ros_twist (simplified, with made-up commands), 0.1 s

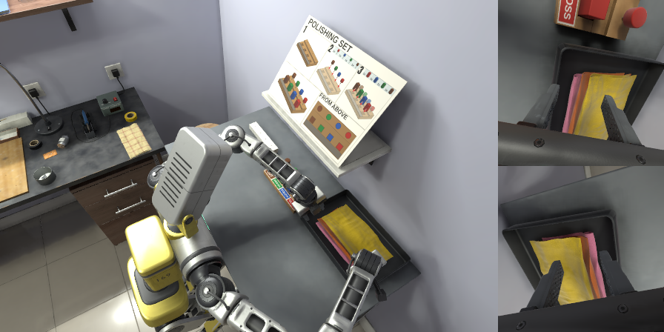R 514 -357 879, 37 8 -93, -93 0 -37, 50. L 496 -101 884, 35 -5 -93, 94 0 35, 57. Base. Camera 11 -500 1881, 30 55 -78, 88 -48 -1

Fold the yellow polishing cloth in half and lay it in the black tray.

right_twist: {linear: {x: -0.133, y: -0.032, z: 0.032}, angular: {x: -0.09, y: 0.12, z: -0.08}}
right_gripper: {position: 0.060}
left_twist: {linear: {x: -0.137, y: 0.061, z: 0.025}, angular: {x: -0.04, y: 0.19, z: 0.00}}
left_gripper: {position: 0.067}
cmd_vel: {linear: {x: 0.000, y: 0.000}, angular: {z: 0.00}}
